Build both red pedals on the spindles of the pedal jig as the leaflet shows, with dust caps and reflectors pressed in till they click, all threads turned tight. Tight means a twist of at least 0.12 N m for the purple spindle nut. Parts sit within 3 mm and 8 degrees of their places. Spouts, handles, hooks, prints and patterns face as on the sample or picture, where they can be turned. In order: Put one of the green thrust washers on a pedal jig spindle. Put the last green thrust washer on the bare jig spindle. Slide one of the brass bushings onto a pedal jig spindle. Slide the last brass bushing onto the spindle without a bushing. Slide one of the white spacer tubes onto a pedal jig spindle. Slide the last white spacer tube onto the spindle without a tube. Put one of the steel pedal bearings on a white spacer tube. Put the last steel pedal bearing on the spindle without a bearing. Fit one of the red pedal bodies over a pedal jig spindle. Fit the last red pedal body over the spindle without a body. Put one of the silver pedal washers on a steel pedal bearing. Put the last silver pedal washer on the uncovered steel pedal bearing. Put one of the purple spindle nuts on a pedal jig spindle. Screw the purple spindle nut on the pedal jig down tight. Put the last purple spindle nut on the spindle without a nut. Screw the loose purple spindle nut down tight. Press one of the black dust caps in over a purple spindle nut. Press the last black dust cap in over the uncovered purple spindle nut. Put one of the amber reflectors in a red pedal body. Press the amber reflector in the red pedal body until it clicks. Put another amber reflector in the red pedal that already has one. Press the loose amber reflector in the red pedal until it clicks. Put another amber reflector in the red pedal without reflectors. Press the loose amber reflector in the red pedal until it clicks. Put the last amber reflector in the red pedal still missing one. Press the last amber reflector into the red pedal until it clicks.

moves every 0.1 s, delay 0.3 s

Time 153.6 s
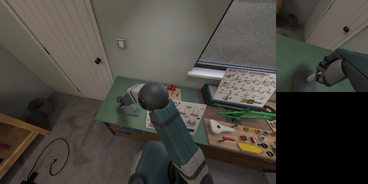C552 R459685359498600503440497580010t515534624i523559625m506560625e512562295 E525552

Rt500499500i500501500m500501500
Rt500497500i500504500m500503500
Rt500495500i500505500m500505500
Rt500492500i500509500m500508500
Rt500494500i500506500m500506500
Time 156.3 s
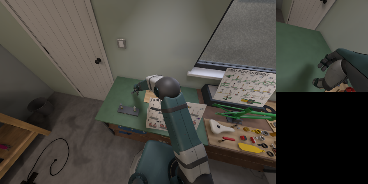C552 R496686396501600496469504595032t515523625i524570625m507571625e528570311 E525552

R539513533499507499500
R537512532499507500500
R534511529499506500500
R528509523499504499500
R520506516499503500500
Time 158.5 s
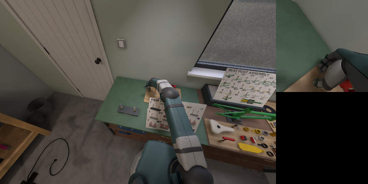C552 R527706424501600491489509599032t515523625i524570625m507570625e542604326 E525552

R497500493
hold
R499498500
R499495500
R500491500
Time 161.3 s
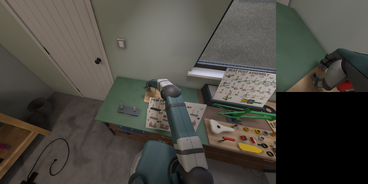C552 R526704424500600501488499599032t515523625i524570625m507571625e542597325 E525552

hold
R500501500
hold
hold
Rt500506500i500496500m500495500
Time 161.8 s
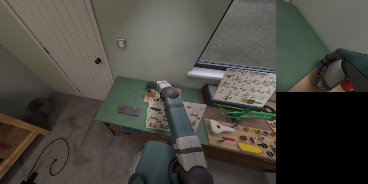C552 R526708424500600501488499599032t515523625i524570625m507571625e542602326 E525552

hold
Rt500506500i500496500m500495500
Rt500505500i500496500m500495500
Rt500505500i500496500m500495500
Rt500505500i500496501m500494500
Rt500505500i500496501m500494500
Rt500506500i500495500m500494500
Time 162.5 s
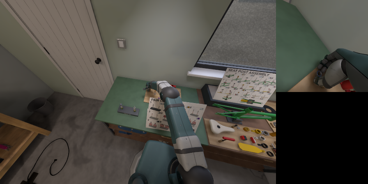C552 R526708424500600501488499599021t515529625i524566625m507565626e542602326 E525552

Rt500501499i500493499m500499499
Rt500505499i500497499m500498499
Rt501510497i499496499m499496498
Rt501515496i498495498m499494498
Rt501515495i498494498m499494497
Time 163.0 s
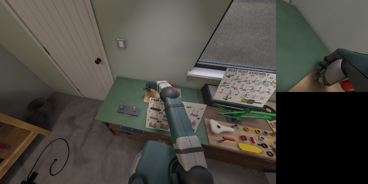C552 R526708424500600501488499599012t515533625i524560626m507558626e542602326 E525552

Rt501512496i499494498
hold
Rm500495498
hold
R501499500
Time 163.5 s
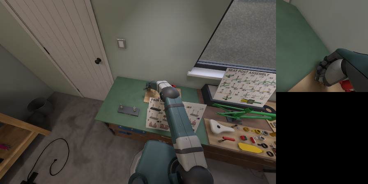C552 R526708424500600501488499599010t515535624i524560626m506558625e542602326 E525552

R500492500
R499483499
R496479495500499500500
R492479488500498500500
R485479479500497500500
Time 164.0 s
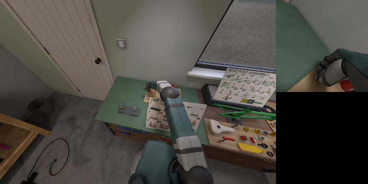C552 R526707424500600501488499599009t515535624i524560626m506558625e542601326 E525552

R479479470499496500500
R475479465498494499500
R474479463498494499500t500513496i498493497m500494497
R473479462498494500500
R474479462499494500500
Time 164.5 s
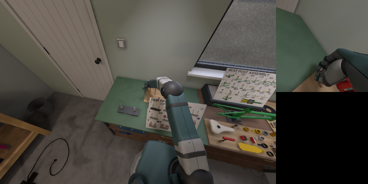C552 R520696415500600502484498599009t515535624i524560626m506558625e539585321 E525552

R475480461499494499500t501513496
R475480461498493499500i499493498
R476481460498494499500
R478482458499494500500
R480486455501494501500
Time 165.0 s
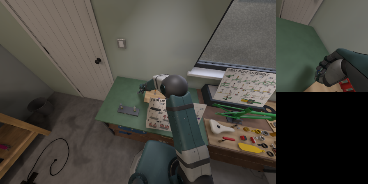C552 R507684394501600500473500596009t515535624i524560625m506558625e533566310 E525552

R483491453501494501500
R487495453501495501500
R490497456502496502500
R492499465502497502500
R494500475501498501500
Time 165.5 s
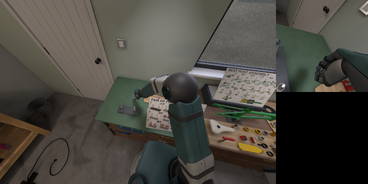C552 R497676370501600501461499592009t515535624i524560625m506558625e530553296 E525552

R497501487
hold
R499500500499500500500
hold
hold
